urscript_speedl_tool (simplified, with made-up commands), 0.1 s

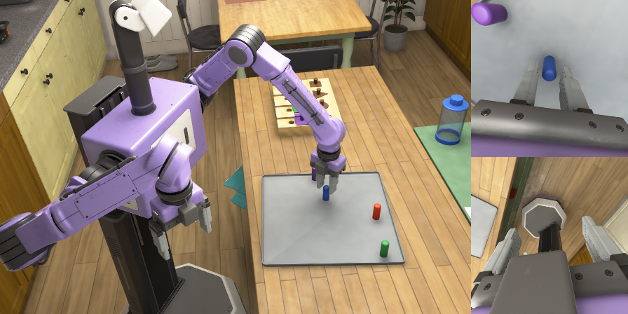R -162 742 678, 0 100 0, -77 0 -63, 94. L 202 1022 1117, 0 100 0, 75 0 -66, 33. Base. Camera 1082, -5 62 78, 100 8 0

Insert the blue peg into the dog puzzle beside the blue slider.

right: speedl(in_tool([0.000, 0.000, 0.000, 0.00, 0.00, 0.00]), a=5)
right: rq_move(0)
left: speedl(in_tool([0.000, 0.000, 0.000, 0.00, 0.00, 0.00]), a=5)
left: rq_move(165)
set_base([0.000, 0.000, 0.00])
